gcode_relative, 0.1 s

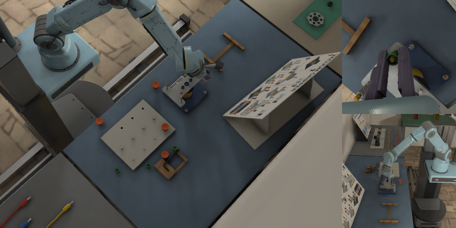R 390 -543 931, 43 -33 -84, -62 -78 -1, 14. Base. Camera -268 -945 2387, 28 25 -93, 70 -72 2

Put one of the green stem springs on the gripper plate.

G91 G1 X0.0 Y0.0 Z-3.6 A0.0 B0.0 C0.0 S0.0
